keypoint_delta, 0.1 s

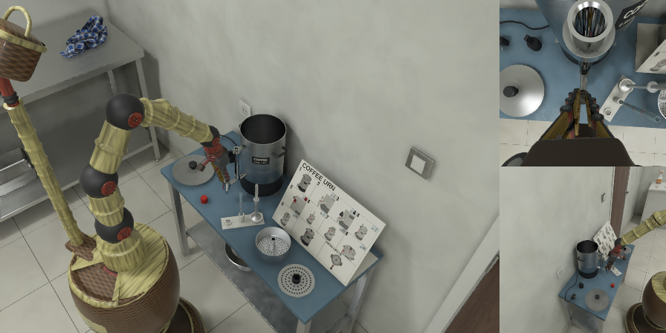R -103 1395 1284, 17 97 16, 71 -1 -70, 11. Base. Camera 1557, 0 72 69, 100 0 0

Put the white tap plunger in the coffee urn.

R500500500488500512512500488 B500500500
